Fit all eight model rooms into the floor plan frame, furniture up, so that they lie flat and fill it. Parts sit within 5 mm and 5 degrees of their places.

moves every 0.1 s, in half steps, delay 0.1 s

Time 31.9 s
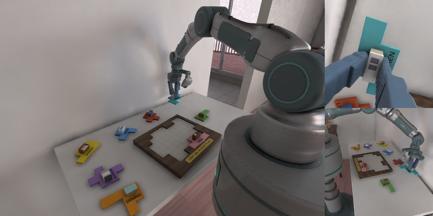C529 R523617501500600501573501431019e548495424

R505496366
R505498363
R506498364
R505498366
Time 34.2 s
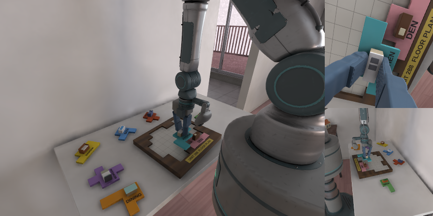C529 R525619403500600500573500431019e534460392

hold
hold
R500502497
R501510499
R500524500
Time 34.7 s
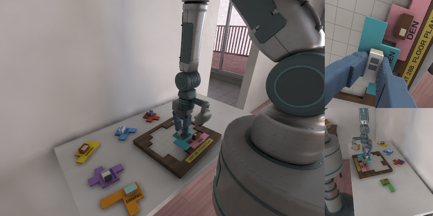C529 R525620403500600500573500431019e533462393

R500534500
R500534497
R502526496
R502516496
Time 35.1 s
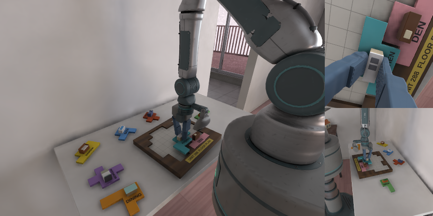C529 R525627404500600500573500431019e530468397

R501510499
R501510499
R501510499
R501504499
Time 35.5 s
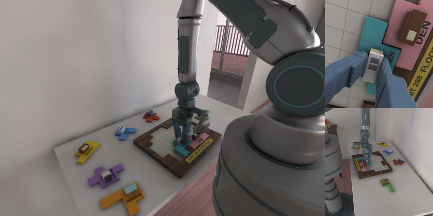C529 R525630404500600500573500431019e529471399

R503500497
hold
hold
R506500497
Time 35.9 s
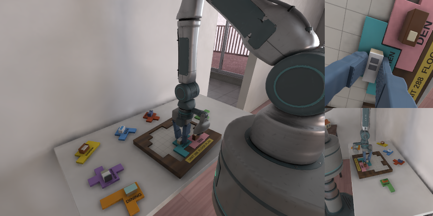C529 R525631404500600500573500431019e529471399

R507500499
R506500497
hold
hold
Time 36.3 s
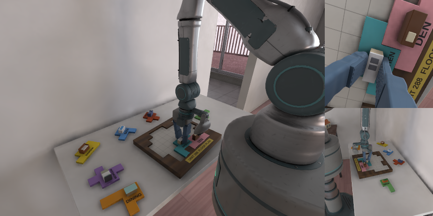C529 R526631404500600500573500431019e529471400

R503500497500502500521
hold
hold
hold
hold
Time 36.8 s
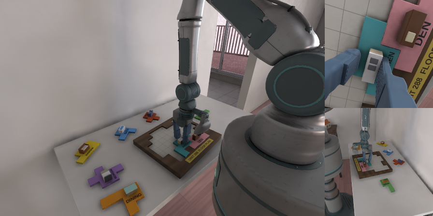C529 R526631404500600500572500431040e529472400

hold
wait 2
R503482497
R503466494
R496454493500498500500
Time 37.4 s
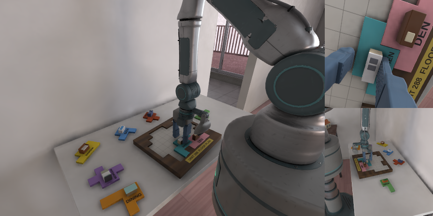C529 R526629404500600500572500431040e531468398

R480454494500496500500
R446468493500492500500
R413488492500488500500
R386498490500484500500
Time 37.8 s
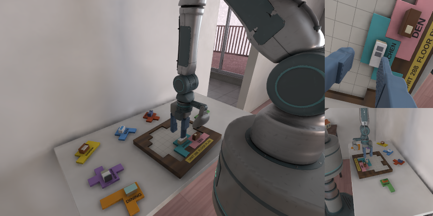C529 R519621402500600500575500434040e527463389

R373500488500482500500
R369498487501482502500
R369498486500482503500
R369498487500482503500
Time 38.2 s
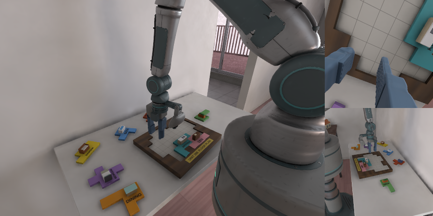C529 R491621400501600501583500444040e514468380

R368498488498482501500
R369498488500482500500
R370498488501482502500
R370498488499482503500
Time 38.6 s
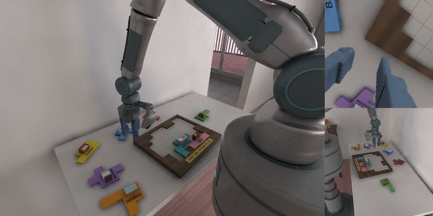C529 R462621398501600500590499456040e503476373

R370498491499482503500
R370500491499482503500
R372500490500482504500
R384498490501484504500
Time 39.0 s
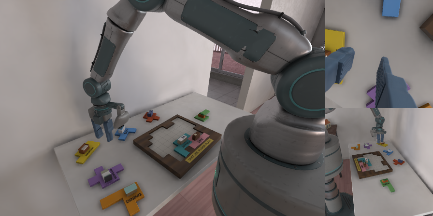C529 R433621395501600500595499469040e493490369

R401498491501486502500
R438504495
R473510499500496502500
R494506501
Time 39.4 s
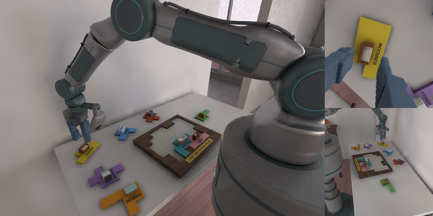C529 R415622394501600500597499477040e487502367

hold
R502498501
hold
hold
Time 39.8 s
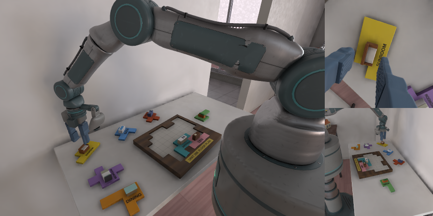C529 R414623394501600501597500478040e487503367

hold
R504496501
R505496503
hold
hold
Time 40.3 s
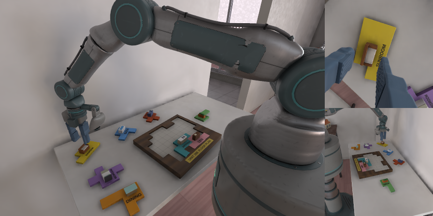C529 R415623394500600501597500477040e487502367

hold
R500506502
R497518505
R497538507
R497552505499502502500
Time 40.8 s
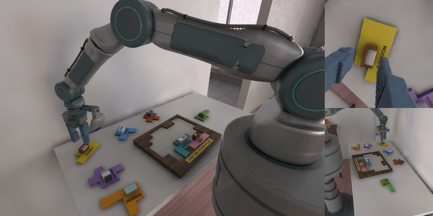C529 R414626395501600501597500477040e486507368

R500546502
R502526500
R502508500
hold
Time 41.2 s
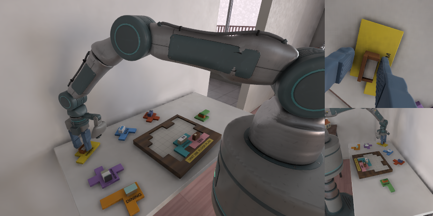C529 R414635395500600500597500477040e485513369

hold
R502498500500500500460
hold
hold
hold
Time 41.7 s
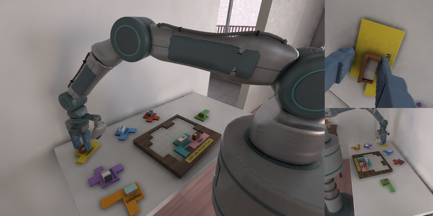C529 R413635395500600500597500477031e485513369

hold
hold
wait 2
R504480501
R504460501
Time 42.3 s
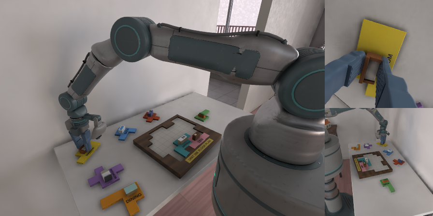C529 R413635395500600500597500477023e485513369

R504428501
R515410503500502500500
R544424512500508500500
R580458523500514498500
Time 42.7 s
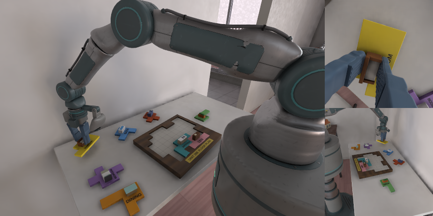C529 R416620396499600500597501475023e490497368

R611484534499520498500
R629492540499522498500
R637496541499524498500
R637496542499524498500
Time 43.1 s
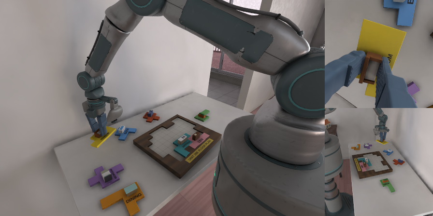C529 R440617404499600500592501461023e500481375

R637498541501524497500
R635498541501524497500
R636498540501524497500
R634496541500524500500
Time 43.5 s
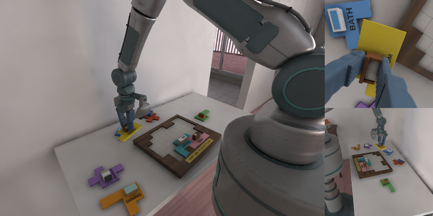C529 R469617413499600500584501445023e513471383

R626498537500524500500
R610498532500520497500
R572506520500514497500
R535512509
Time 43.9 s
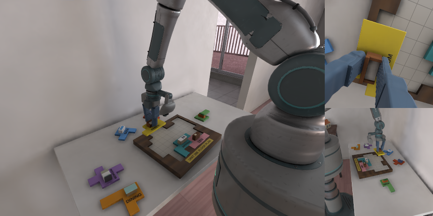C529 R494617420499600500574501432023e524467391

R510510502
R501502499501500499500
hold
hold
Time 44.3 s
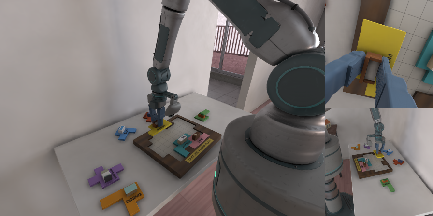C529 R497619421500600500573500431023e524468392

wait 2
R500496497
R499496496
hold
R500498497
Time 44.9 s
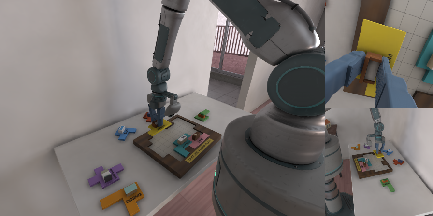C529 R497619421500600500573500431023e524468392

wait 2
R501502499
R501510499
R501524499
R501534499
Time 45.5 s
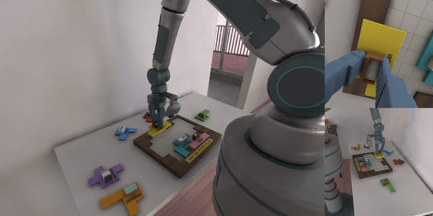C529 R497621421500600500573500431023e523470393

R501534499
R501526499
R503516497
R502512496
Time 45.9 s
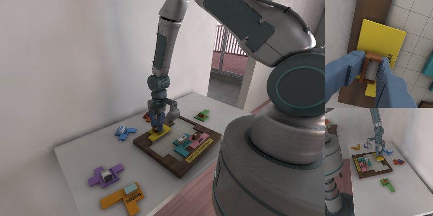C529 R497628421500600500573500431023e521475395

R500510497
R500508497
R500504500
hold
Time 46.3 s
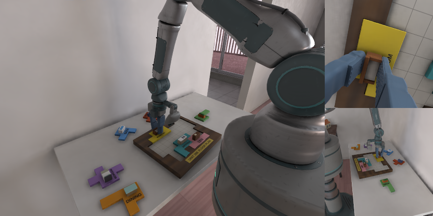C529 R497631421500600500573500431023e520477397

hold
R500500500501500501517
hold
hold
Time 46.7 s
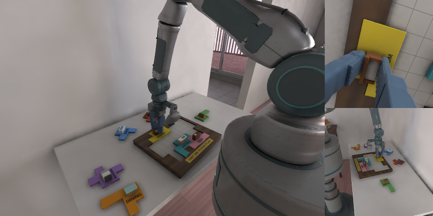C529 R497631421500600500572500431032e520477397

hold
R500498497
hold
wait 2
R503484497
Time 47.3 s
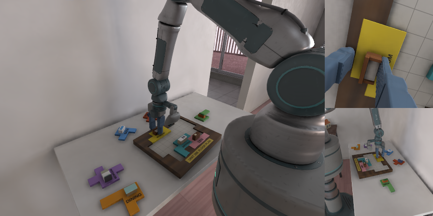C529 R496631421500600500573500431040e520477397

R503470494
R499454496
R489450500500496500500
R459464509500484500500
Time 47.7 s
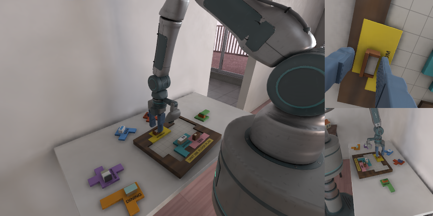C529 R496624421499600500573501431040e522471393

R427486516500472500500
R401496520499462498500
R385498524500456500500
R380498525501454502500
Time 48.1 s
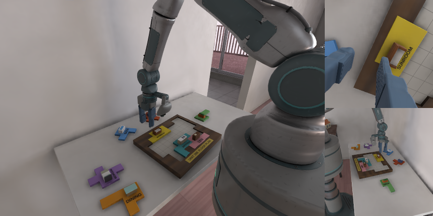C529 R479621425500600500587500450040e515477391

R383498523501456502500
R395496523501460502500
R411498519501468502500
R445504512500480502500
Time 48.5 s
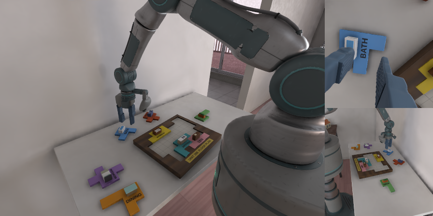C529 R455621431501600500598499479040e506489390

R476510504500490502500
R496506501
hold
hold
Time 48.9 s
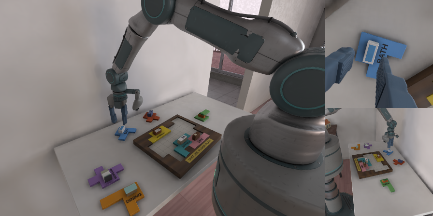C529 R449623432500600500599500486040e504492390

hold
R498508502
R497520505
R498540502
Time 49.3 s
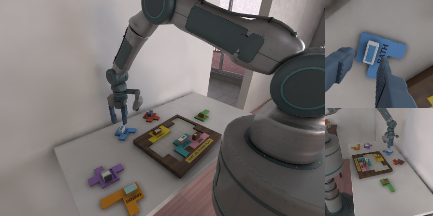C529 R449624432500600500599500486040e503494391

R498552502
R500546500
R502528498
R502510498
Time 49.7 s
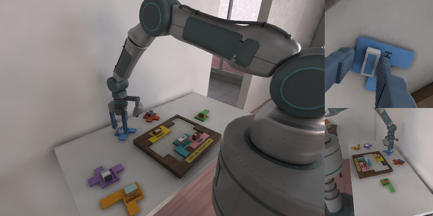C529 R448634433500600500599500486040e501501393

hold
hold
R502496498502500500460
hold
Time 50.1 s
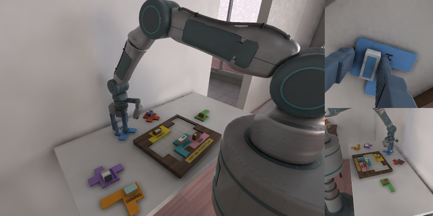C529 R449635433500600500599500486040e501502392

hold
hold
hold
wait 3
R500484500
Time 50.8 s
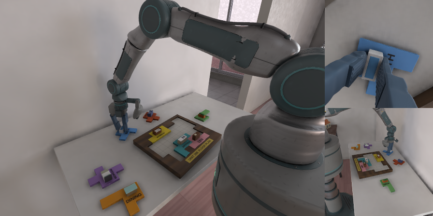C529 R449635433500600500599500486021e501502392

R502466500
R504434497
R508412499500502500500
R533424505498508500500
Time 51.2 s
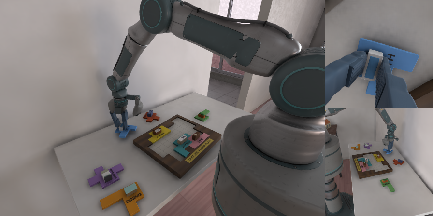C529 R449626433500600501599500486021e504492391

R565452513498516500500
R595478522500522500500
R618490529500526500500
R629498529500530498500
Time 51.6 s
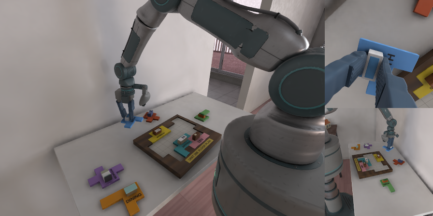C529 R465617437499600500596501473021e515480394

R630496529499530498500
R628496528499530498500
R629498528501530497500
R627498529501530497500
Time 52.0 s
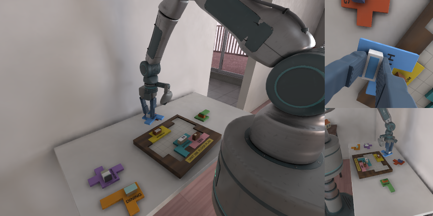C529 R493617443499600500588501452021e529474401

R626498528502528499500
R616496526500526500500
R600498520499522498500
R564504515500516497500
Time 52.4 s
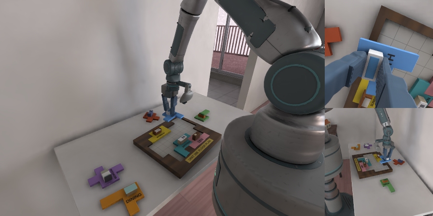C529 R519617449499600500576501435021e543470407

R529512506
R507508499
R501500499
hold
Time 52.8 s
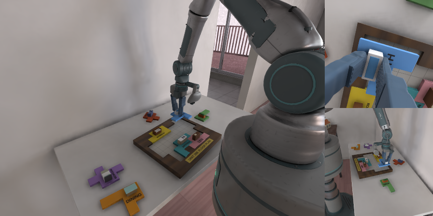C529 R525619451500600500573500431021e544471409

hold
R502502496
R503510497500502500500
R503524497
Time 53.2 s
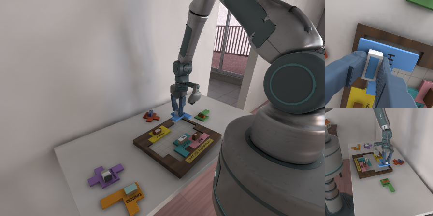C529 R525620451500600500573500431021e544472409

R501536499
R500534497
R500524497
R499514499
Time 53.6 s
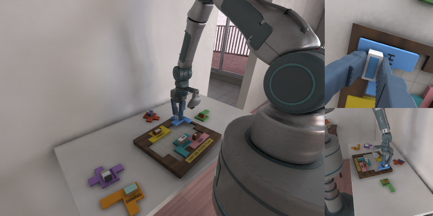C529 R525627451500600500572500431021e543478413

R500512497
R501510499
R501508499
hold
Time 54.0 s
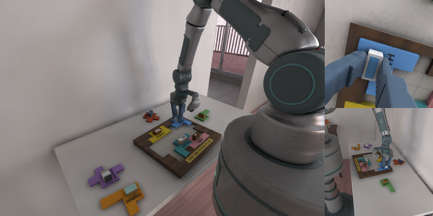C529 R525630451500600500572500431021e542480414

R500500497
hold
hold
R500500497501500501519
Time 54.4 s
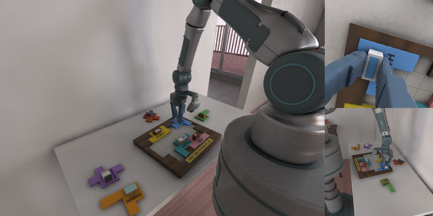C529 R525631451500600500572500431021e542480414

hold
hold
hold
hold
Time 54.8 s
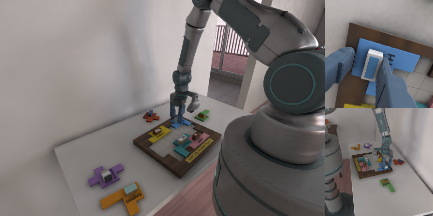C529 R525631451500600500572500431040e542480414

hold
R503478497
R501462496
R494452500500496500500
R477454511500492500500
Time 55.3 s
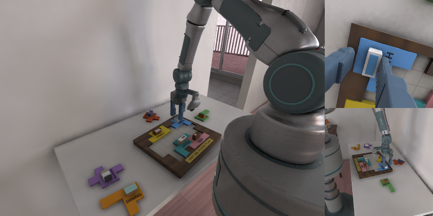C529 R525626451500600500572500431040e543476411

R441468531500480500500
R409488548500468500500
R386500560500460500500
R381498563500458500500
